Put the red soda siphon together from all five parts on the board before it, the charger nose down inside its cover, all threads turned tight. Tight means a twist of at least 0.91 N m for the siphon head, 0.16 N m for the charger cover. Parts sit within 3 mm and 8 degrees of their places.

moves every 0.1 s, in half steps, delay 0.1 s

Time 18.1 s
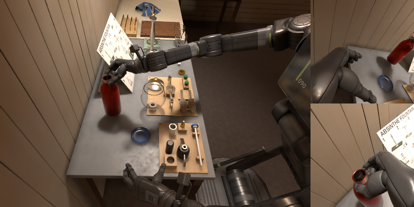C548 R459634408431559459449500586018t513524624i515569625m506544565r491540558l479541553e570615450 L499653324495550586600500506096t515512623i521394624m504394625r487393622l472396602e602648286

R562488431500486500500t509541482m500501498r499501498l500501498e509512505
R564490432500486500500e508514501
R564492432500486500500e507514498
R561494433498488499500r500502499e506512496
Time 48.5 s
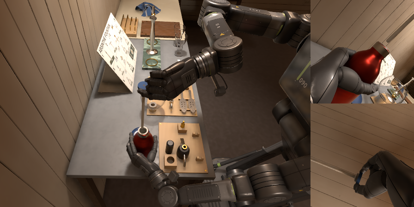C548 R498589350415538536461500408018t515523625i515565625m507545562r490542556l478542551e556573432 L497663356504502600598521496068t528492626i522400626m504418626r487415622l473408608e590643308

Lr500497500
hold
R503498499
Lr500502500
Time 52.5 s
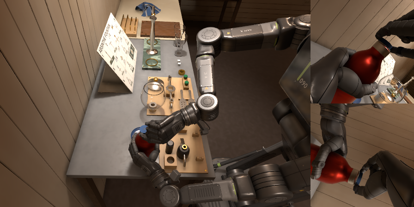C548 R498639350415540535462501408021t515520624i515566626m507545562r490542556l478541551e559602431 L498663357504502600598522496055t530489623i522414625m504424628r488420621l473410609e591644308

Rt500495500i500507500m500499502r500500501l500499501
R497502497499500497500t500490500i500512500m500499505r500499502
Rt500487500i500516500m499499506r500499506l501498505
Rt500485500i500518500m499500506r500499504l501499504
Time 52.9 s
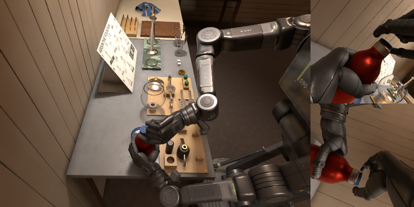C548 R498639350416540535462501407032t515513625i515576626m507544566r490541558l478541552e558602431 L498663356504502600598522496055t530489623i522414625m504424628r488420621l473410609e591644308

Rt500484500i500518500m500500506l501498504
Rt500487500i500514500m500500505r500500502l501500504
Rt500494500
Rm500500502r500500502
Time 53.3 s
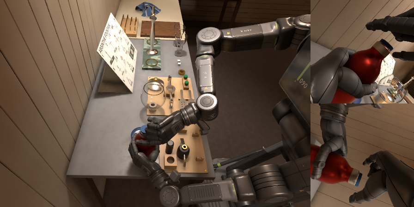C548 R498639350416541535462501408061t515495625i515597626m506544573r490541562l479539557e558602431 L498663356504502600598522496055t530489623i522414625m504424628r488420621l473410609e591644308

Rr500500502l500500502
Rr500500502l500500501
R499498497r500500502
R511486493500502500500e497488497
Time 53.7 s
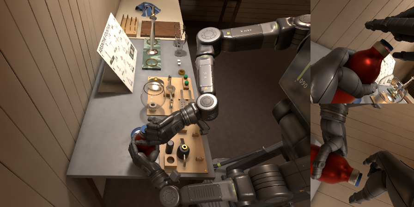C548 R498639350416541535462501408061t515495625i515598626m506544574r490541565l479539560e558602431 L498663356504502600598522496055t530489623i522414625m504424628r488420621l473410609e591644308

R527476491495506496500r500499501e496486494
R549484495483516483500
R568502502467530469500
R584532510454542457500 L503524492501500496500
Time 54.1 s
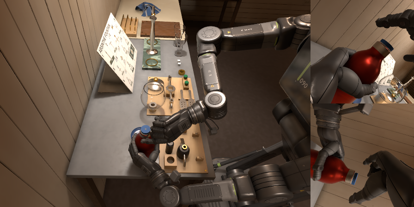C548 R505636349421549538455497411061t515495625i515598626m506544574r490540566l479539560e558600430 L498663356504502600598522496055t530489623i522414625m504424628r488420621l473410609e591644308

R593558515446550450500e525570503
R591582519443552447500e536584511
R582592520443552447500e545590521
R569600521441554446500e555590531
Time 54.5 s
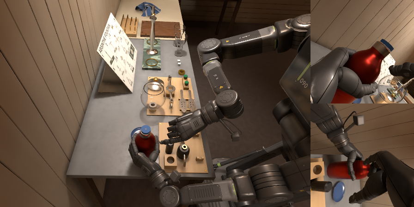C548 R525650352457584533426488434061t515495625i515598626m506544574r490540566l479539560e563613431 L498663356504502600597522496055t530489623i522414625m504424628r488420621l473410609e591644308

R556598523443554447500
R535580520450546456500
R518560515462534465500
R504534508478520479500
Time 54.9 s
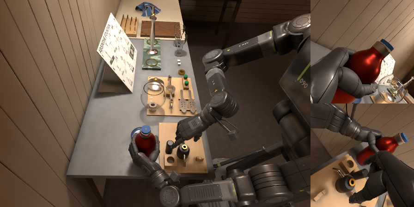C548 R537668356494600506406497466061t515495625i515598626m506544574r490540566l479539560e574630438 L498663356504502600597522496055t530489623i522414625m504424628r488420621l473410609e591644308

L502524490
hold
hold
hold
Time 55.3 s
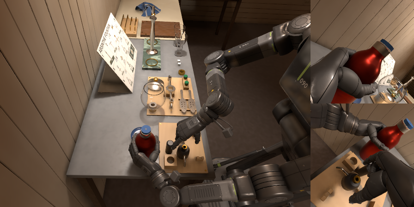C548 R538671356501600499404501472061t515495625i515598626m506544574r490540566l479539560e578633440 L498663356504502600597522496055t530489623i522414625m504425628r488420621l473410609e591644308

hold
R494502498
R492502497
hold
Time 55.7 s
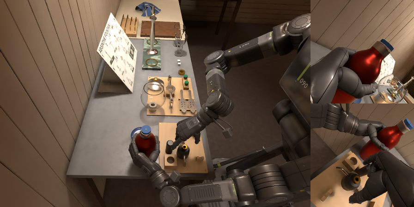C548 R538671356501600500404501471061t515495625i515598626m506544574r490540566l479539560e578633440 L498663356504502600597522496055t530489623i522414625m504425628r488420621l473410609e591644308

hold
R496502500
hold
R496506499t500503500i500497500
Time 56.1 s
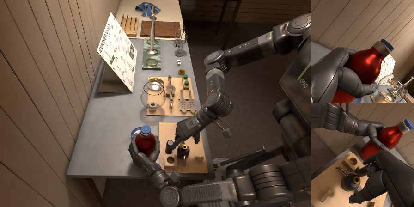C548 R537671356501600500404501471061t515495625i515598626m506544574r490540566l479539560e577633440 L498663356504502600597522496055t530489623i522414625m504425628r488420621l473410609e591644308

R498518499500502500500t500504500i500496500
R498530499502506501500
R497536501502508501500t500503500i500497500
R497536501500508500500t500503500i500497500
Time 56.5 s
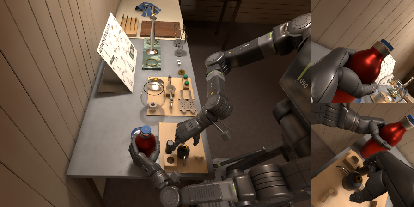C548 R537675356500600500403500474055t515499625i515594626m506544574r490540566l479539560e579634440 L498663356504502600597522496055t530489623i522414625m504425628r488420621l473410609e591644308

R497538501500508500500t500503500i500497500
R497530501500506500500t500503500i500497500
R498518499500504500500t500503500i500497500
Ri500497500
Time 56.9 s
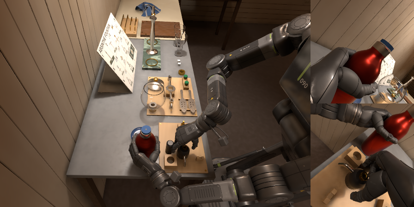C548 R538681357500600500402500478050t515503625i515591626m506544574r490540566l479539560e581637439 L498663356504502600597522496055t530489623i522414625m504425628r488421621l473410609e591644308

Rt500503500i500497500
Ri500497500
Rt500503500i500497500
Ri500497500
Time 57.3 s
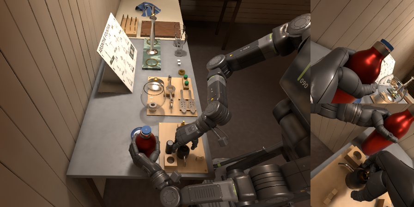C548 R538681357500600500402500479045t515506625i515587626m506544574r490540566l479539560e581638439 L498663356504502600597522496054t530489622i522415625m504425628r488421621l473411609e591644308

Rt500503500i500497500
Ri500497500
Rt500502500i500496500
Rt500502500
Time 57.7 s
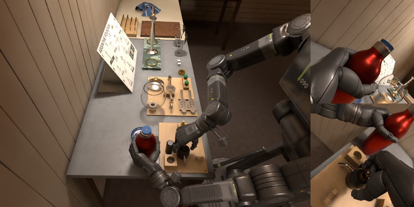C548 R538681357500600500402500479040t515509625i515583626m506544574r490540566l479539560e581638439 L498663356503502600597522496054t530489622i522415625m504425628r488421621l473411609e591644308

Rt500502500i500496500
Rt500503500i500495500
Rt500503500i500495500
Rt500503500i500494500 Lt491453487i499525497r500506500
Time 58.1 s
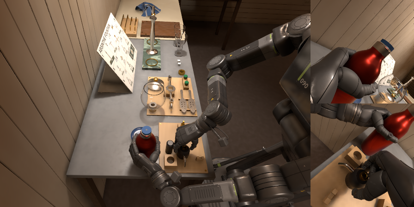C548 R538681357500600500402500479035t515511625i515578626m506544574r490540566l479539560e581638439 L498663356503501600597522496054t530489622i522415625m504425628r488421621l473411609e591644308

Rt500504500i500493500
R496496499i500499500e493492502
R496476499t500508499i501491498
R494450498500494500500t501520497i502480495m500500497r500500498l500500498
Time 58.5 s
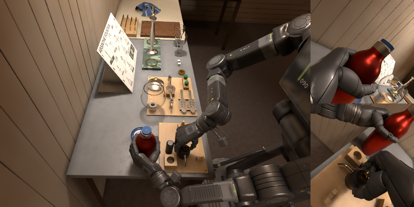C548 R538681357500600500402500479032t515513625i515575626m506544574r490540566l479539560e581637439 L498663356503501600597522496054t530489622i522415624m504425628r488422622l473411609e591644308

R489418494500480500500t502530493i504469490r500500497l501500497
R483396489500464500500t502532492i504469490m500500497r500500497
R467378486500450500500t503533491i505467489m500500497r500500497l501501497
R452372484501444498500m500500497r500500497e444416513
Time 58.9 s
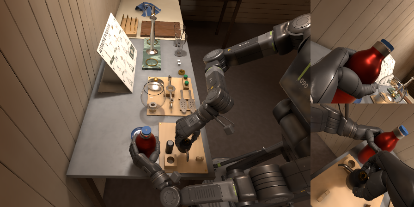C548 R536664355500600500407500463029t515515624i514573625m507544571r490540563l479539557e576631441 L498663356503501600597522496054t530489622i522415624m504425628r488422622l473411609e591644308

R435370485501440498500t502532492m500500497r500500497l500500498e443406504
R425376485501440498500m500500497r500500497l500500498
R412384484500438500500
R403400485498436499500m500500497r500501497l500501498
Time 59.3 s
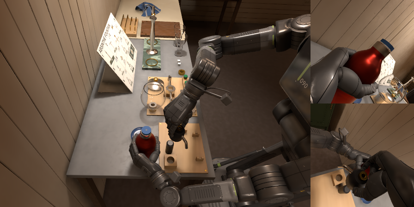C548 R524639352500600501430501429029t515515624i515573625m507544567r490540559l479540554e565614441 L498663356503501600597522496054t530489622i522415624m504425628r488422622l473411609e591644308

R400424488498436499500
R400450493500436500500m500500497l500501498
R414480496500444500500
R430500498500454500500m500501498r500501499l500501499
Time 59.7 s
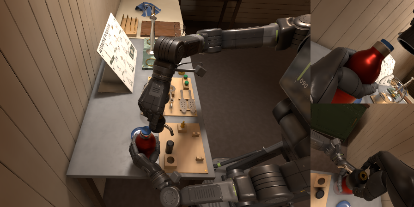C548 R505625351500600501466501406029t515515624i515573625m507544564r490541557l478541552e558600432 L498663356503501600597522496054t530489622i522415624m504425628r488422622l473411609e591644308

R458512499500470500500
R478508501
Rt503533492r499502499
hold
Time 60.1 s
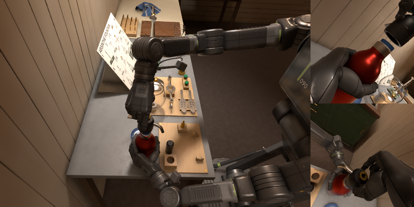C548 R498626350500600500483500401030t515515624i515573625m507545562r490541556l478542551e556595421 L498663356503501600597522496054t530489622i522415624m504425628r488422622l473411609e591644308

hold
hold
hold
R497502501
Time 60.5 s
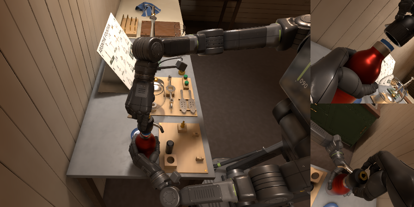C548 R498626350500600500483500401030t515515624i515573625m507545562r490543556l478542551e556595422 L498663356503501600597522496054t530489622i522415624m504425628r488422622l473411609e591644308

hold
hold
hold
R494508500498500489500
R492516499497500480500
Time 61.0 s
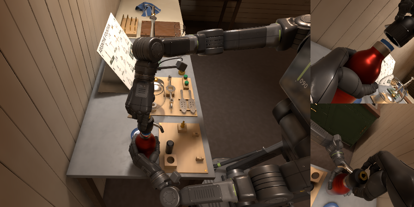C548 R498626351500600501483501401030t515515624i515573625m507545562r490543556l478542551e556596422 L498663356503501600597522496054t530489622i522415624m504425628r488422622l473411609e591644308

R491520497497500480500
R493518495498500489500
R495514496500500496500
R494512498
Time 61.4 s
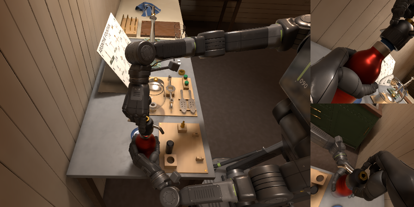C548 R497629350511599499483501401030t515515624i515573625m507545562r490543556l478542551e556595416 L498663356504501600597522496054t530489622i522415624m504425628r488422622l473411609e591644308

R493506495
R492502493
hold
hold
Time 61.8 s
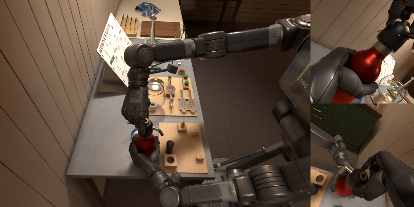C548 R497631349512599499483501401030t515515624i515573625m507545562r490543556l478542551e556594414 L498663356503501600597522496054t530489622i522415624m504425628r488422622l473411609e591644308

hold
hold
hold
R497502501
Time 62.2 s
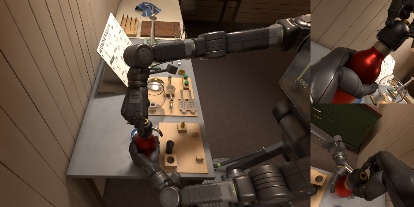C548 R497631349512599499483501401030t515515624i515573625m507545562r490543556l478542551e556594414 L498663356504501600597522496054t530489622i522415624m504425628r488422622l473411609e591644308

R499504504501500498500
R500508504
R499510504
R497514501
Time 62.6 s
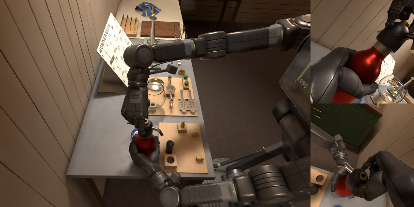C548 R497632350512599499483501401030t515515624i515573625m507545562r490543556l478542551e556595414 L498663356504501600597522496054t530489622i522415624m504425628r488422622l473411609e591644308

R498514499
R498510499
hold
hold
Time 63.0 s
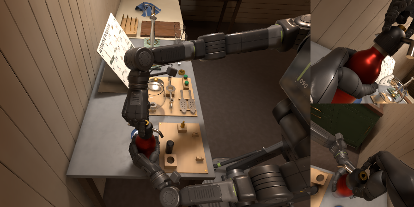C548 R497634350512599499483501401030t515515624i515573625m507545562r490543556l478542551e556596414 L498663356504501600597522496054t530489622i522415624m504425628r488422622l473411609e591644308

R497504501502520501500
R497506503502542501500
R496506505500568500500
R495506507500584500500t506533492e510524570
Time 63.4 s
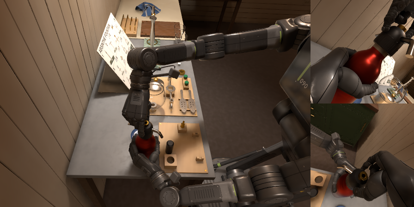C548 R497634350511599498471501404029t514515624i516573625m507545562r490543556l478542551e557599419 L498663356504501600597522496054t530489622i522415624m504425628r488422622l473411609e591644308

R495506507500594500500
R498506506500598500500
R498506506500602500500
R500506506500604500500
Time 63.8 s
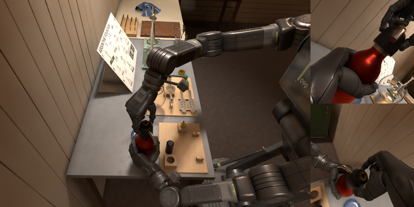C548 R497634351508599492422501437030t515515624i516573626m507545562r490543556l478542551e559602430 L498663356504501600597522496054t530489622i522415624m504425628r488422622l473411609e591644308

R500506504500604500500
R500506504500602500500
R499504502500572500500
R497504501502536501500
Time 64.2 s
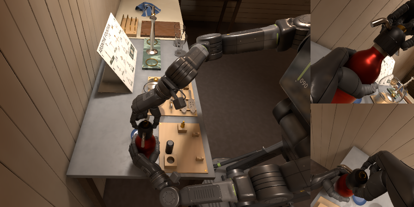C548 R497634351500599488400500502030t515515624i516573626m507545562r490543556l478542551e558603425 L498663356504501600597522496054t530489622i522415624m504425628r488422622l473411609e591644308

hold
hold
R499502497507502511500t505529494i503472492e499496502
R502500494512502524500t502512499i500488498 L503524497
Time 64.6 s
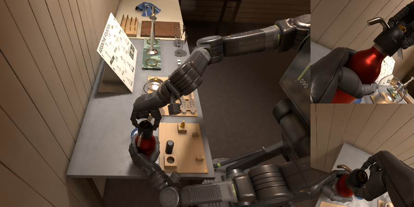C548 R497634351498599488401500517030t515514624i516573626m507545562r490543556l478542551e558603422 L498663356504501600597522496054t530489622i522415624m504425628r488421622l473411609e591644308

R502496488515502533500t500499500i499500500
R503494482515502535500t500498500i500500499
R499494474515502535500t501498500i501501499
R497494469515500535500t501498500i501501500
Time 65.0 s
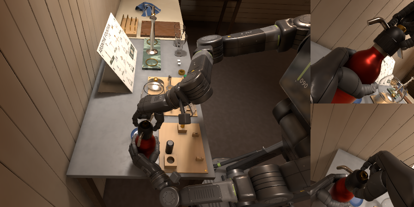C548 R497633350479598497403480517033t513512624i515575626m507545562r490543556l478542551e558603421 L498663356504501600597522496054t530489622i522415624m504425628r488421622l473411609e591644308

R489492462515494535500t501497500i500505500m500500501
R480492461512486532500t501493500i500510500m500499505r500499502l500500503
R463494463507480522500t501490500i499514500m500499506r500498506l501498505e497486486
R445496469503478510500t500487500i499517500m500500506r500498505l500499503
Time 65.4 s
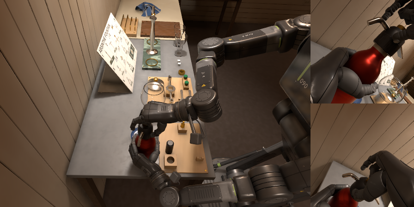C548 R495631343457590504410457510039t515509624i516580626m507545564r490543556l478542552e558603416 L498663356504501600597522496054t530489622i522415624m504425628r488421622l473411609e591644308

R430496487499476502500t500485500i499516500m500500506r500497504l501498505
R425498506498476499500t500488499i500514499m500500505r500498503
R427498537498476499500m500499504r500499503
R437498560500476500500i500503499l500500502
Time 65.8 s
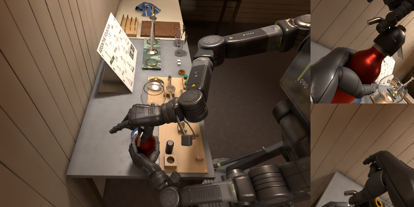C548 R483630339453588498412453496068t516489623i515601625m507544572r490539562l479539557e557600415 L498663356504501600597522496054t530489622i522415624m504425628r488421622l473411609e591644308

R463500576500476500500r500500502e501488588
R495500581500476500500t494503501r500501502
R530498575500476500500t493503500
R556498557501476498500t491501500
